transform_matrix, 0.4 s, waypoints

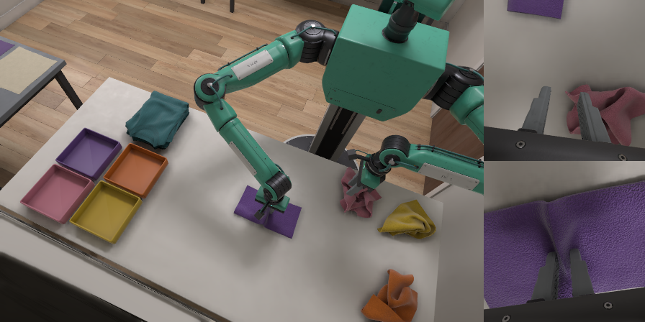R 563 -160 19, 0 0 -100, -2 -100 0, 14. L 441 69 184, 18 -17 -97, -98 -4 -18, 32. Base. Camera 977 -132 1049, -47 -17 -86, -41 91 4
right matrix: 1.000 -0.018 -0.005 0.563 -0.018 -1.000 -0.004 -0.160 -0.005 0.004 -1.000 0.019; gripper: 0.014
left matrix: 0.007 -0.983 0.182 0.441 -0.984 -0.040 -0.175 0.069 0.179 -0.177 -0.968 0.184; gripper: 0.032
base: 0.000 0.000 0.000

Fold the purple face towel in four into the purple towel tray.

right matrix: 1.000 -0.018 -0.006 0.563 -0.018 -1.000 -0.005 -0.160 -0.006 0.005 -1.000 0.016; gripper: 0.007
left matrix: 0.008 -0.983 0.181 0.441 -0.984 -0.040 -0.175 0.069 0.179 -0.177 -0.968 0.184
